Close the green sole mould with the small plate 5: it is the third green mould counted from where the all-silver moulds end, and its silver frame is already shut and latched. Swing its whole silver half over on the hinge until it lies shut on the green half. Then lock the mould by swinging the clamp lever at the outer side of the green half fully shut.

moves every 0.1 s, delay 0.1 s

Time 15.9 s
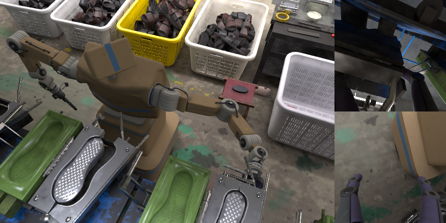C552 R341833517532595500571476433126t500426646i500574647e310711524 L579736326463483409583537459093t500506643i500396628e577748443

L500493502497499493500
L500489502494497485500t500494498
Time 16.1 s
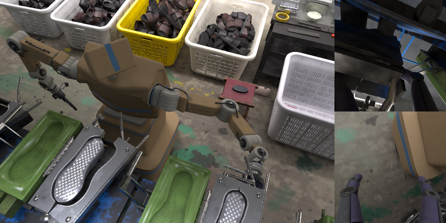C552 R341833517532595500571476433126t500426646i500574647e310711524 L579736325462483409584536459089t500502641i500396628e577748442

L501486502492496482500t500497501
L501486502492496482500t500501503
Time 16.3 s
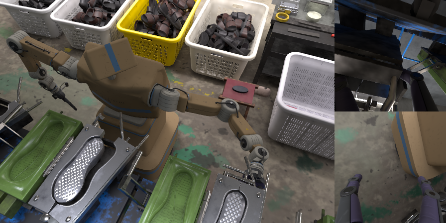C552 R341833517532595500571476433126t500426646i500574647e310711524 L579734325462483409588524459089t500502641i500396628e577746442

L501484502491496481500t500504504i500502501
L502477501488496477500t500507504i500506505
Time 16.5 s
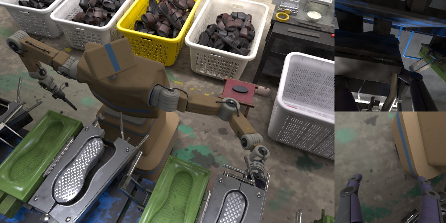C552 R341833517532595500571476433126t500426646i500574647e310711524 L579734325462484409589519459095t500503644i500392624e578745443

L504468499485496471500t500509504i500511509
L506460498482495466500t500509502i500512510
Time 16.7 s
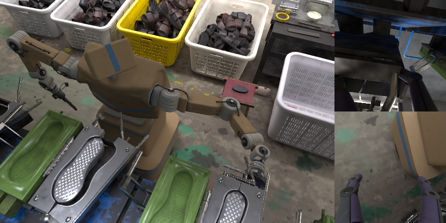C552 R341833517532595500571476433126t500426646i500574647e310711524 L579732325461485409590516459095t500506646i500395626e578743442

L506455498481495462500i500513511
L504446497480495459500
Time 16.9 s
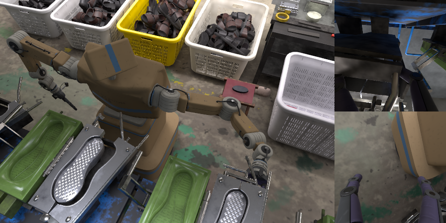C552 R341833517532595500571476433126t500426646i500574647e310711524 L581728325459484410591505458095t500508646i500397628e578740441

L502443498478495457500
L498441500477495457500
